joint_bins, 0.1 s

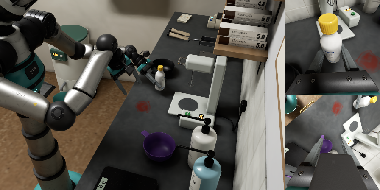R joints 70 4 -60 97 -121 99 118, 412 127 273, 23 30 -92, 59 71 38, 59. L joints -4 38 19 77 85 -47 119, 460 434 75, 82 -24 -51, -28 -96 -1, 45. Torso joints 408. Camera 714 -660 939, -24 73 -64, 95 31 0

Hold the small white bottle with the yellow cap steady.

126 125 127 125 124 126 136 183 126 126 126 135 126 128 124 111 128
